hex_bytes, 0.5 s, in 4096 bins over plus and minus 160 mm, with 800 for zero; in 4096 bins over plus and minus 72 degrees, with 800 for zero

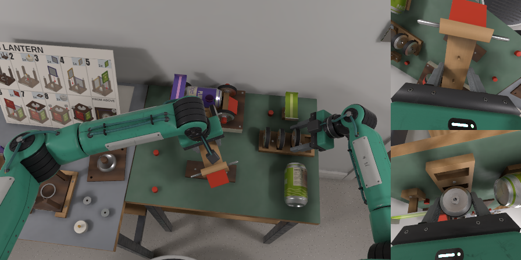R 273 999 426, -64 77 8, -12 0 -99, 64. L -3 890 363, 18 98 5, -95 19 -25, 51. Camera 1046, -4 91 42, 100 4 0

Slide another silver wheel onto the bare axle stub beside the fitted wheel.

4328A06397B185277A8088008008008008008009F8
